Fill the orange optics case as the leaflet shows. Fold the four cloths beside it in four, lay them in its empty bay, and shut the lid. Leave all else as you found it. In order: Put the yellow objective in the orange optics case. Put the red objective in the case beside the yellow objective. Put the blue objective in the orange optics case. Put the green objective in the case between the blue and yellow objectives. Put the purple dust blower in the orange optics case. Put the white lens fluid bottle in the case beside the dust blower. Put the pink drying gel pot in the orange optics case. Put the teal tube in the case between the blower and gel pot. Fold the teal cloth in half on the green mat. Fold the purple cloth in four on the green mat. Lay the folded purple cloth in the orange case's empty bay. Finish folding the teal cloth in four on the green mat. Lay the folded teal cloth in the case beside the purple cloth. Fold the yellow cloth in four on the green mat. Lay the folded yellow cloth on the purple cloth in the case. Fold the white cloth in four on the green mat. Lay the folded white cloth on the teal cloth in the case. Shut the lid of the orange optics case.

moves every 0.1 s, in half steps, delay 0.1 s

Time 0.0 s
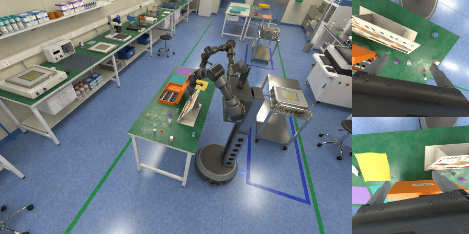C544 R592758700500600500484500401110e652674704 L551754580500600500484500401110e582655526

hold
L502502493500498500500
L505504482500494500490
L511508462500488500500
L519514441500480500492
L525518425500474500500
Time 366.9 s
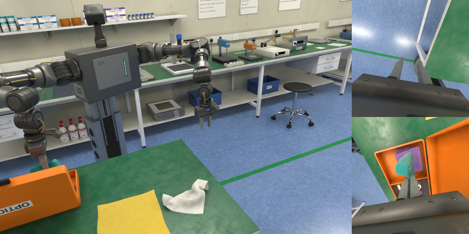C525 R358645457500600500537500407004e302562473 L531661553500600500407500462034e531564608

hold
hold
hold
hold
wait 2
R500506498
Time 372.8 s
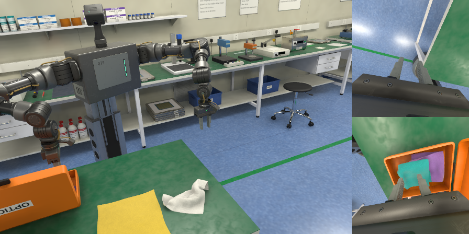C525 R361665476500600500540500408036e306574471 L530662552500600500410500456037e530565607

R593496519500488500505 L483506483500466500500
R595496519500488500500e609488466 L483506485500466500500
R595498519500488498504e613478474 L481504485500466500500
R595498517500488498500 L481504485500466500503
R595500517500488500500 L481506483500466500500
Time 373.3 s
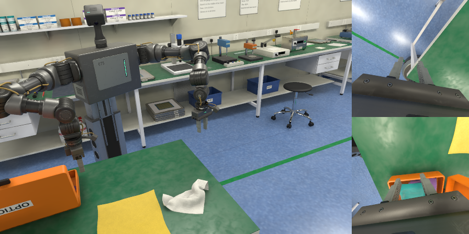C525 R385664480500600500549500413050e333572461 L525663548500600500427500431037e529568603

R593504515498490504500 L479506483500466500500
R595506513496492504500 L481506483500466500500
R597506513494492504500e618492510 L481506485498466500500
R592508511494492504500e619480520 L481506485500466500500
R592508511494492504500e613482526 L481504485500466500500
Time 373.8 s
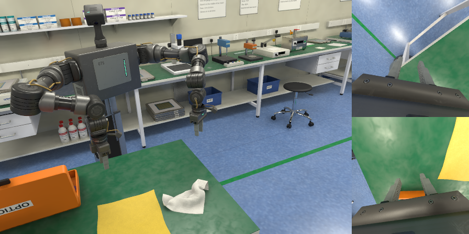C525 R410666484497600497557500418050e364570461 L520665544500600500453500412040e527572599

R590508509496492506500 L481504485500468500503e491502482
R592508509496490506500 L481506485500468500500e491502482
R592508511494490504500 L481504483500466500500e489506482
R592508511494492504500 L481504483500466500500e489502480
R592508511494492504500 L481504485500466500500e487492478
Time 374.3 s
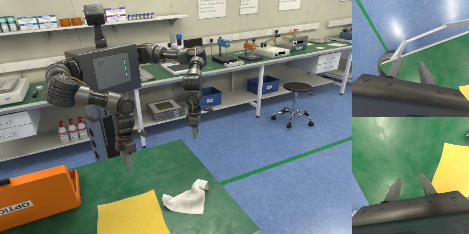C525 R435668487492599493563500423050e393569470 L515666539500600500483500402043e524573594

R588508509494492504500 L481504485500466500500
R578508509496492504500 L481506483500466500500
R556506506496494502500 L481508483500466500503
R536502503 L481504483500466500500
L479504485500466500500e489500480
